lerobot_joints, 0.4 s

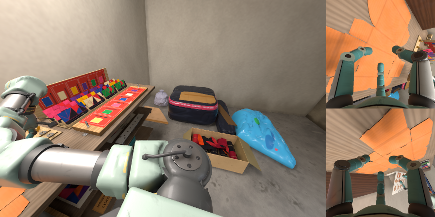R joints 96 -20 84 68 64 144 -22, 656 -185 112, 23 51 -83, -32 85 43, 49, tips 0 -36 147, 26 15 147, -26 15 147. L joints 95 32 -83 62 -100 74 -27, 726 176 123, 44 -45 -78, 68 -41 62, 50, tips 0 38 147, 26 -15 147, -26 -15 147. Torso joints 252. Base. Head -75 33. Camera 51 -85 459, 22 -81 -54, -96 -27 1
{"right_j1.pos": 95.9, "right_j2.pos": -19.9, "right_j3.pos": 84.2, "right_j4.pos": 67.7, "right_j5.pos": 64.0, "right_j6.pos": 143.9, "right_j7.pos": -21.8, "right_grip.pos": 34, "right_thumb_x.pos": 0.0, "right_thumb_y.pos": -36.4, "right_thumb_z.pos": 146.5, "right_index_x.pos": 26.0, "right_index_y.pos": 15.3, "right_index_z.pos": 146.6, "right_middle_x.pos": -26.1, "right_middle_y.pos": 15.3, "right_middle_z.pos": 146.7, "left_j1.pos": 95.2, "left_j2.pos": 32.5, "left_j3.pos": -83.2, "left_j4.pos": 61.6, "left_j5.pos": -100.4, "left_j6.pos": 74.2, "left_j7.pos": -27.2, "left_grip.pos": 35, "left_thumb_x.pos": 0.0, "left_thumb_y.pos": 38.4, "left_thumb_z.pos": 147.1, "left_index_x.pos": 26.2, "left_index_y.pos": -15.2, "left_index_z.pos": 147.0, "left_middle_x.pos": -26.0, "left_middle_y.pos": -14.7, "left_middle_z.pos": 147.0, "t1.pos": 252.2, "forward.pos": 0.0, "left.pos": 0.0, "turn_left.pos": 0.0, "pan.pos": -74.6, "tilt.pos": 32.6}

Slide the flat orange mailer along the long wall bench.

{"right_j1.pos": 88.7, "right_j2.pos": -16.1, "right_j3.pos": 79.0, "right_j4.pos": 50.0, "right_j5.pos": 94.1, "right_j6.pos": 128.4, "right_j7.pos": -0.8, "right_grip.pos": 25, "right_thumb_x.pos": 0.0, "right_thumb_y.pos": -28.1, "right_thumb_z.pos": 145.5, "right_index_x.pos": 19.2, "right_index_y.pos": 11.0, "right_index_z.pos": 144.8, "right_middle_x.pos": -19.2, "right_middle_y.pos": 11.0, "right_middle_z.pos": 144.8, "left_j1.pos": 86.4, "left_j2.pos": 34.1, "left_j3.pos": -76.9, "left_j4.pos": 52.3, "left_j5.pos": -97.5, "left_j6.pos": 62.0, "left_j7.pos": -24.4, "left_grip.pos": 28, "left_thumb_x.pos": 0.0, "left_thumb_y.pos": 29.0, "left_thumb_z.pos": 146.8, "left_index_x.pos": 24.4, "left_index_y.pos": -14.3, "left_index_z.pos": 147.0, "left_middle_x.pos": -23.9, "left_middle_y.pos": -14.3, "left_middle_z.pos": 147.0, "t1.pos": 252.2, "forward.pos": 0.1, "left.pos": 0.1, "turn_left.pos": 0.0, "pan.pos": -74.6, "tilt.pos": 32.6}
